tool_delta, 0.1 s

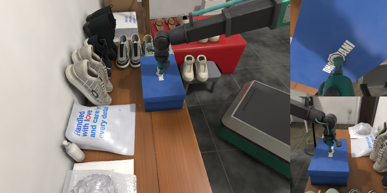R 49 566 636, -1 100 0, 61 0 79, 40. Camera 1101, -5 76 65, 100 6 0

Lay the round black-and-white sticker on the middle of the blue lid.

R500500499
